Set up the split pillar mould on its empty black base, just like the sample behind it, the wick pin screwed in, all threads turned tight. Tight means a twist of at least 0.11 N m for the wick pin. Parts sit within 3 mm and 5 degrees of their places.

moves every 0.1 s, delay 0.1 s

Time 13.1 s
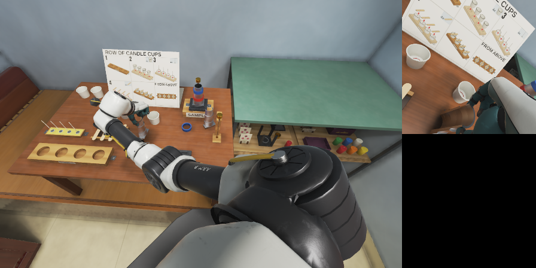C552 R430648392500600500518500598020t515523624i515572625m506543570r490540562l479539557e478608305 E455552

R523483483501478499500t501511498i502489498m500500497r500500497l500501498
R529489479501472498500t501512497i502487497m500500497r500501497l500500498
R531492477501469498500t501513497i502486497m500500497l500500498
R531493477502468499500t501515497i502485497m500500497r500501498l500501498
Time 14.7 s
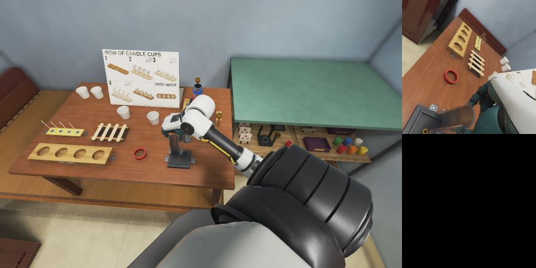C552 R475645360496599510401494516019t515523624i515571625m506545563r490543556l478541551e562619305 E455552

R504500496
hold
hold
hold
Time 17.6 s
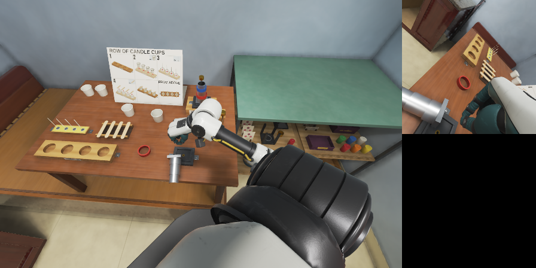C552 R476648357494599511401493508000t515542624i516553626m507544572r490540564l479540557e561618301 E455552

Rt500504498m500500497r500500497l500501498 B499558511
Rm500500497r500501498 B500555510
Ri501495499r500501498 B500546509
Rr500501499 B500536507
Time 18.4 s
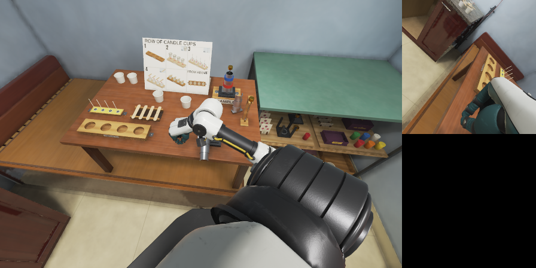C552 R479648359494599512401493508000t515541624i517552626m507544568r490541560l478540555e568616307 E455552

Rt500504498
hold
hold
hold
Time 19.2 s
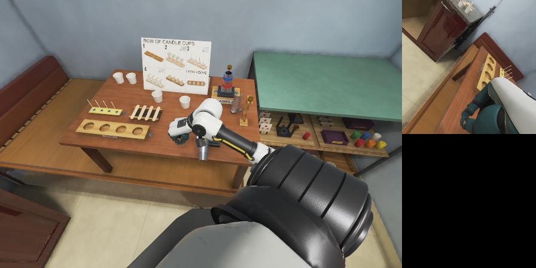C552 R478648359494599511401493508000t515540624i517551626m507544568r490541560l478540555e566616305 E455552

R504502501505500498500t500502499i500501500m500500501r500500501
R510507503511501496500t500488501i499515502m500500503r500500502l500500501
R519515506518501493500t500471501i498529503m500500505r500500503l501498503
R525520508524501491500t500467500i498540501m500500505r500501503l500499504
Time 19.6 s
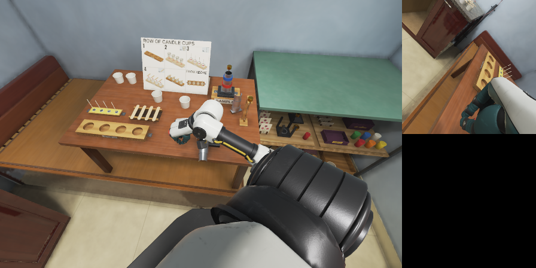C552 R481650360497598521400496508000t515535625i517555627m507543570r490541562l478540555e568618300 E455552

R530523510528500489500i499527498r500500502l501499503
R532524511530499488500i499516497r500500502l500500502
R532524511530499488500t500497499i500504497
R530524511528498489500r500499501
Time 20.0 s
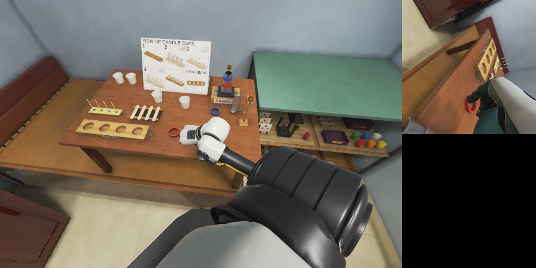C552 R494659366511583555401507509044t515506624i515587626m507543574r490541565l479539559e570622284 E455552

R523519508522498491500r500499501
R516513506516498493500
R507506503t500501501i500499500
hold
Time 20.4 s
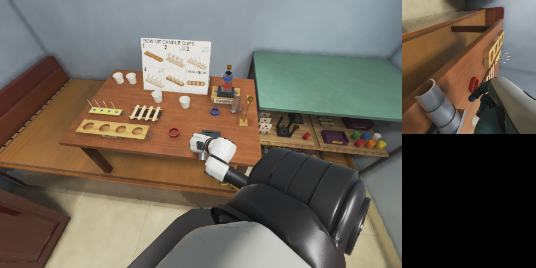C552 R503665370517564575402516509045t515506624i515588626m507543574r490540566l478539559e571623275 E455552

R499499500501500500500
hold
hold
hold
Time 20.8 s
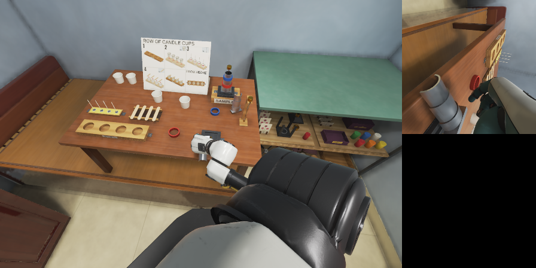C552 R503665370517562576402516509043t515507625i515587626m507543574r490540566l478539559e571623275 E455552

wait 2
R498499500
hold
R498499499
hold
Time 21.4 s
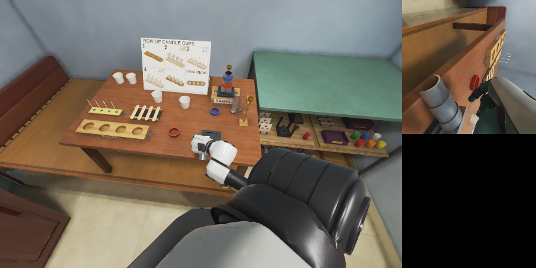C552 R503665370517562576402516509043t515507625i515587626m507543574r490540566l478539559e571623275 E455552

hold
hold
R498507501
R498515501
R498522500
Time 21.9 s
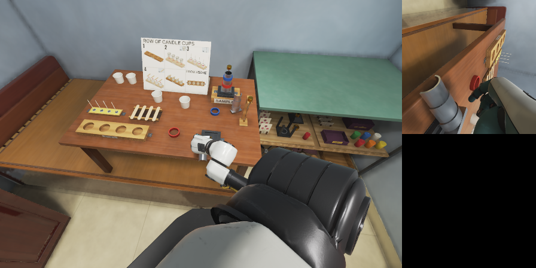C552 R503667370517562576402516509043t515507625i515587626m507543574r490540566l478539559e569624274 E455552

R498522500
R499518500
R499513500
R499506500
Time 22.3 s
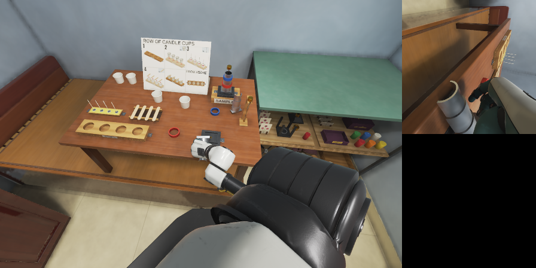C552 R503676370518562576402516509043t515507625i515587626m507543574r490540566l478539559e566626272 E455552

hold
hold
Rt500502500i500496500
hold
Ri500496500
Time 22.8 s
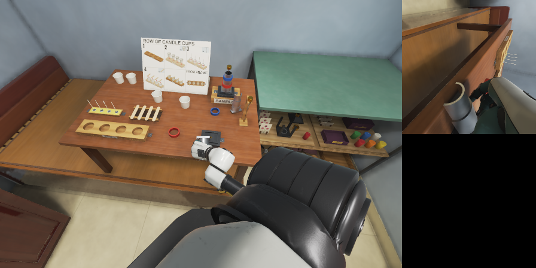C552 R503677370517562576402516509041t515508625i515584626m507543574r490540566l478539559e565626272 E455552

Rt500502500i500496500
Rt500502500i500496500
Rt500502500i499496500
Rt500502500i499495500
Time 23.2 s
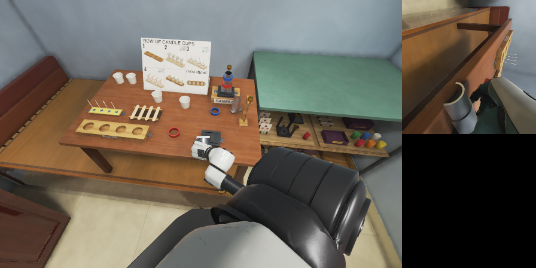C552 R503677370517562576402516509036t515510625i515580626m507543574r490540566l478539559e565626272 E455552

Rt500503500i500495500
Ri500494500
Rt500504500i500494500
Rt500504500i500498500
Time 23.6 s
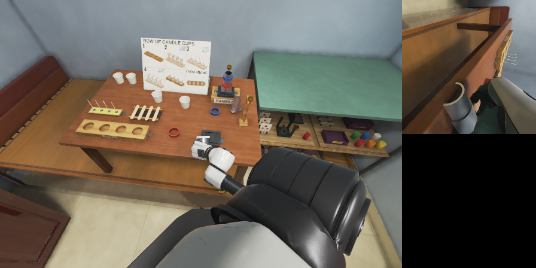C552 R503677370517562576402516509030t515513625i515574626m507543574r490540566l478539559e565626272 E455552

Rt500504500
Rt500502499i500495499
Rt501508499i501488498m500500499r500500499l500500499
Rt501513498i502483496m500500497r500500497l501500497
Rt501516498i502483496
R499498500t501518497i502483496m500500497r500500497
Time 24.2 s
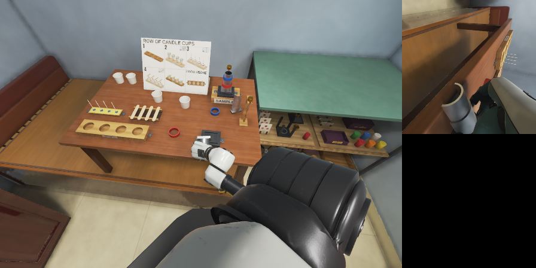C552 R503677370517562576402516509027t515515624i515570625m507543572r490540564l479539558e565626272 E455552

R499494500m500500497r500500497l501501497
R499488501m500500497
R500481504m500500497r500500497
R500478506m500500497r500500497l500500498
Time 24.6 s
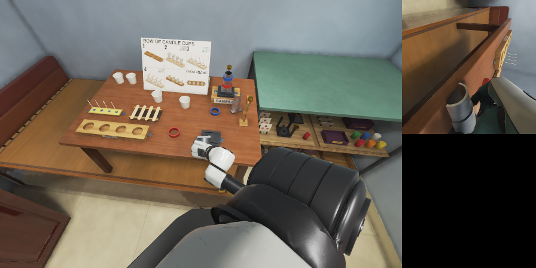C552 R503674370517562576402516509026t515516624i514571625m507544568r490540561l479540555e567625273 E455552

R500479507
R499484505i503483496m500500497r500501497l500500498
R499490503
hold
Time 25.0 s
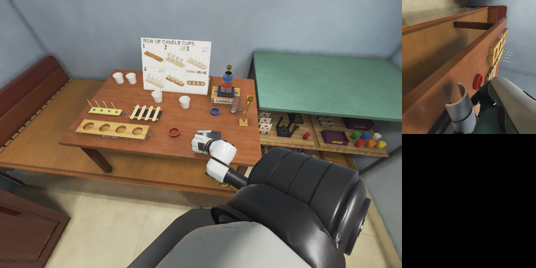C552 R503667373517563576402516509026t515516624i515571625m507544565r491541557l479540552e570623277 E455552

Rm500501498r499501499l500501499
hold
hold
R502493504497506500500
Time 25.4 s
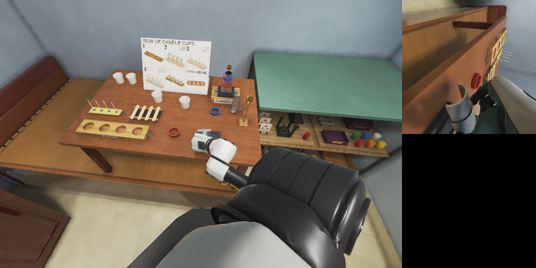C552 R503667373517563576402516509027t515516624i515571626m507545563r490542556l479541551e570623277 E455552

R505487509494513501500
R508480516490521504500
R509477520487528506500
R509476520486531507500
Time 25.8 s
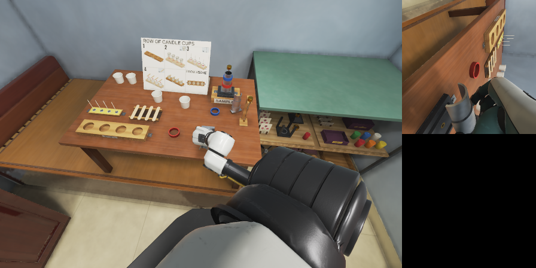C552 R507661378532573561406514532027t515516624i515571626m507545562r490542556l479541551e569622286 E455552

R508479518487532508500
R506484513488532510500
R505488510489532511500
R503492507490531512500
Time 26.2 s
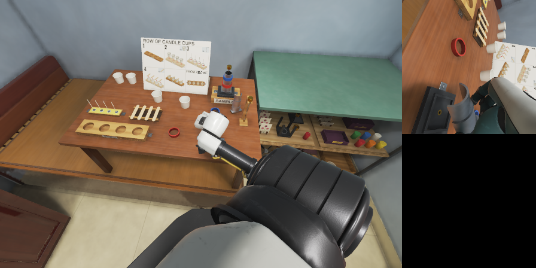C552 R511656382541586530427511567027t515516624i515571626m507545562r490542556l479541551e565622297 E455552

R502495505491531513500
R501496503493531514500
R502497502494531514500
R502497503496531515500
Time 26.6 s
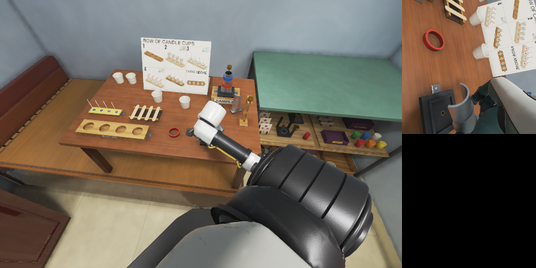C552 R511655383531595505459508591027t515516624i515571626m507545562r490542556l479541551e562621302 E455552

R502497502497531516500
R503497502499530516500
R503497501501530515500
R503498500503531515500
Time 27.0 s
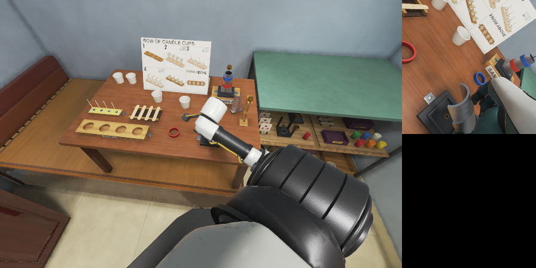C552 R512655384509599495499506600027t515516624i515571626m507545562r490542556l479541551e563619304 E455552

R502498499504530515500
R503498499505530515500
R502498499507530515500
R502498498509530514500
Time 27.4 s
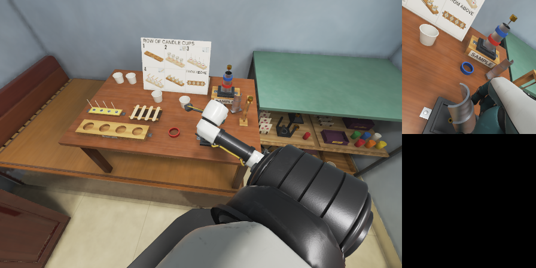C552 R512655384487599503539503592027t515516624i515571626m507545562r490542556l479541551e565620302 E455552

R501499497510530513500
R501499497511530511500
R500499498512529510500
R500499498513529509500
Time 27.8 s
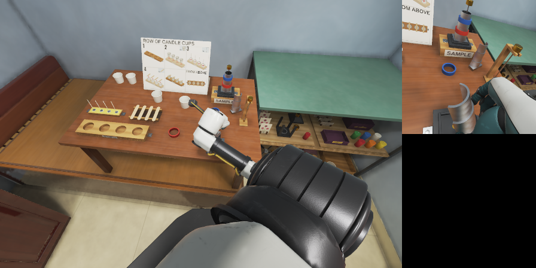C552 R513654384476594525572500569027t515516624i515571626m507545562r490542556l479541551e558625295 E455552

R499500497514529508500
R499500497515529506500
R498501497515529504500
R498503498515528503500
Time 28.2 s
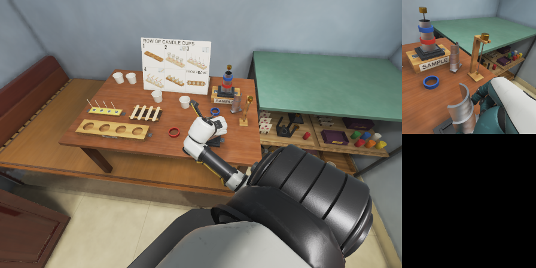C552 R513655385484584552594497535027t515516624i515571626m507545562r490542556l479541551e544632288 E455552

R497506498515526502500
R497508498514524500500
R497510498512522499500
R497509498510518499500
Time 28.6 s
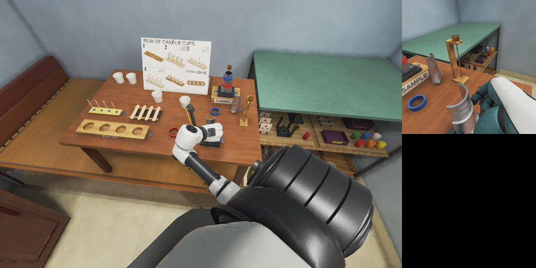C552 R513658385504572569600494501027t515516624i515571626m507545562r490542556l479541551e531634287 E455552

R497507499508514499500
R498503499505508499500
hold
hold
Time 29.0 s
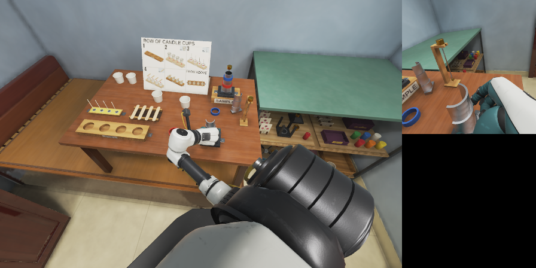C552 R513660385514566573599493487027t514516624i515571626m507545562r490542556l479541551e525633288 E455552

hold
Rt503516498r500501499l500501500
hold
R501498498
hold
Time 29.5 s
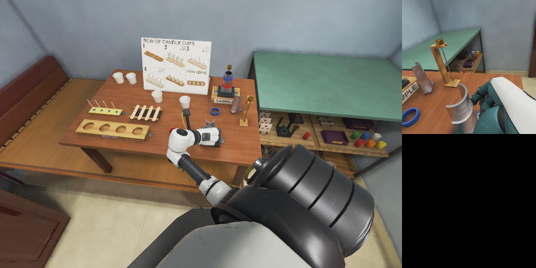C552 R513660385514567573599493487027t516515624i515570625m507545562r490543556l478542551e526633288 E455552

hold
hold
R500500500498500501500
R500501500497500501500
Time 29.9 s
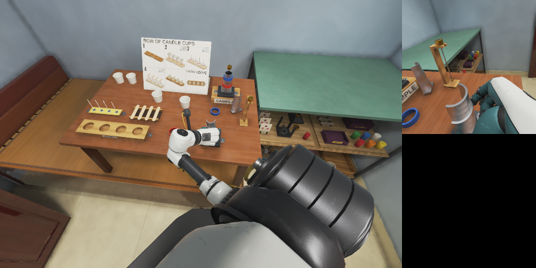C552 R514660384514567573599493487027t516515624i515570625m507545562r490543556l478542551e526633288 E455552

R500501500496500500500
R500501499496500500500
R500502499
R499503499
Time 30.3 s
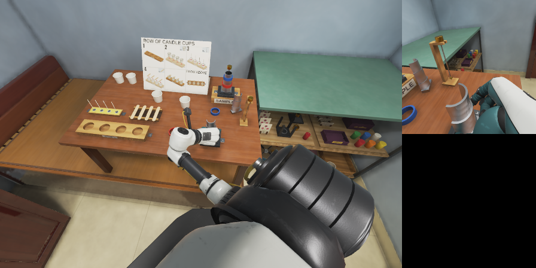C552 R514662385513571569599493488027t516515624i515570625m507545562r490543556l478542551e526633289 E455552

R498502499t501517497
R496500499
R497499499
R498500499
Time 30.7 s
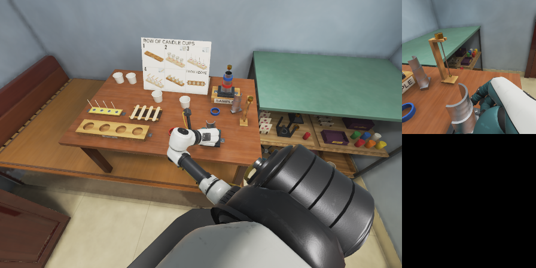C552 R513663385513571569599493488027t516515624i515570625m507545562r490543556l478542551e525633289 E455552

R501500499500500501500
R502500499500500503500
R503499499500500504500
R503499498500500504500
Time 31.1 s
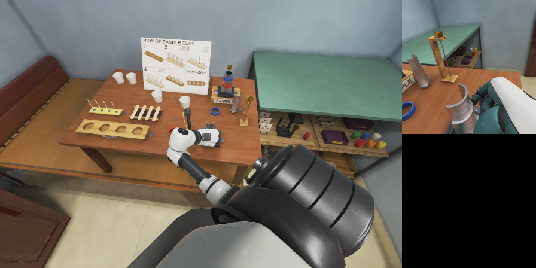C552 R513664385512571569599496488027t515515624i515570626m507545562r490543556l478542551e526633289 E455552

R502498498500500503500
hold
hold
R499498497499500500500
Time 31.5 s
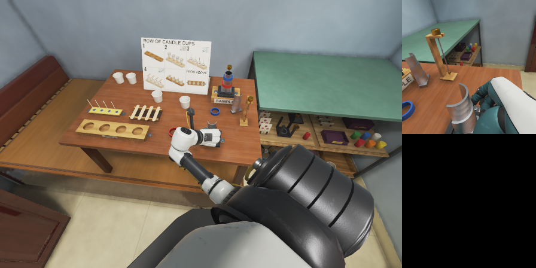C552 R514664384509572569599499488027t516515624i515570625m507545562r490543556l478542551e528633288 E455552

R499498496
R499499496
hold
R500500498
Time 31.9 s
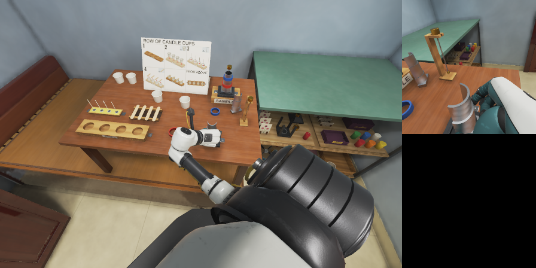C552 R514664384509572569599499488027t516515624i515570625m507545562r490543556l478542551e528633288 E455552

R500501499
hold
hold
hold
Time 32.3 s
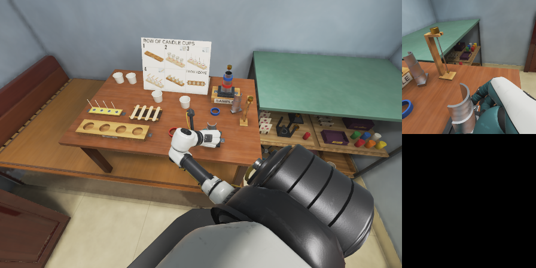C552 R514665384509572569599499488027t516515624i515570625m507545562r490543556l478542551e528634288 E455552

Rt500509499i501492498
Rt500501500i500500501
Rt500498500i500502500
Rt500496500i500504500
Rt500490500i500513499m500499503r500499502l500499501
Rt499488500i500516500m500499506r500498506l500500503
